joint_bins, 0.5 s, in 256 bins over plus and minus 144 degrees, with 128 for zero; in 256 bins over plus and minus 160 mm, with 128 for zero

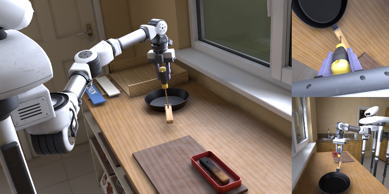R joints -54 105 93 49 76 97 -37, 828 318 221, 1 -2 -100, 66 -75 2, 33. Torso joints 670. Base. Camera 74 -891 760, 43 81 -40, 85 -52 -12

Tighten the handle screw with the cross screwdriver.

129 127 126 127 130 129 172 55 128 128 128 128
